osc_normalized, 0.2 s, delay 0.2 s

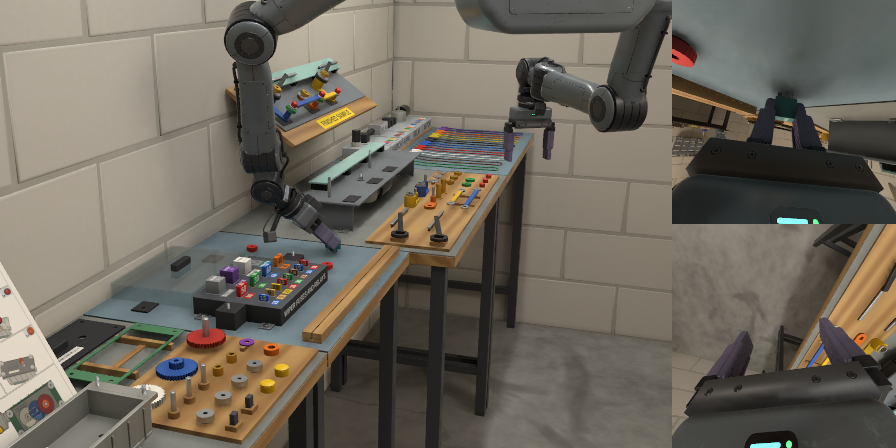R 504 -218 175, 0 0 -100, 0 100 0, 94. L 361 324 31, 15 -69 -71, 97 23 -1, 27. Base. Camera -1393 677 610, 94 -20 -29, -21 -98 0

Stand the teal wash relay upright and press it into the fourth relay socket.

[0.000, 0.000, 0.000, 0.000, 0.000, 0.000, -1.00, 0.000, 0.000, 0.000, 0.000, 0.000, 0.000, 0.11, 0.000, 0.000, 0.000]
